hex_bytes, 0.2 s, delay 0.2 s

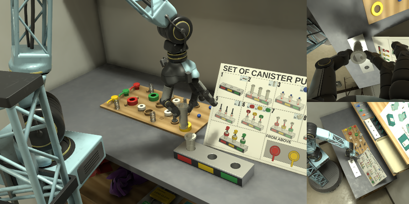R 37 600 1044, 2 100 1, 89 -3 45, 24, tips 0 -24 175, 30 95 176, 0 23 177, -30 104 173. Camera 1637, -5 48 88, 100 10 0

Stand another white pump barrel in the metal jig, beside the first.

64E8EB8A58107EC964F0E800800800800800800800800800800800800
